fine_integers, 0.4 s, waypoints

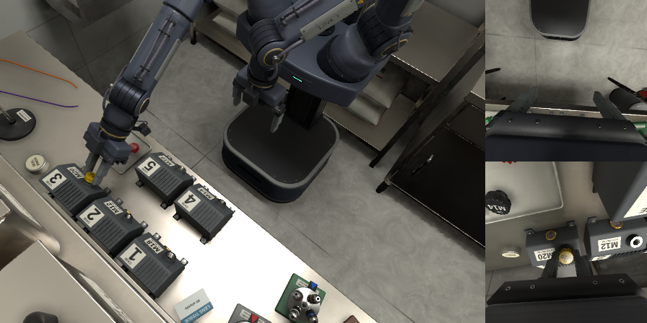R 801 -123 75, 71 0 -70, 7 100 6, 29. L 437 86 164, 0 0 -100, 0 100 0, 110. Camera 893 351 840, -42 -26 -87, -64 77 8
80141,-12327,7491,1093,23504,431,2871,43741,8581,16397,-8,-31395,-12,11000

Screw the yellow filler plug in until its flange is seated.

80033,-12346,7396,12386,20831,5199,0,43723,8575,16405,-8,-31406,-14,11000
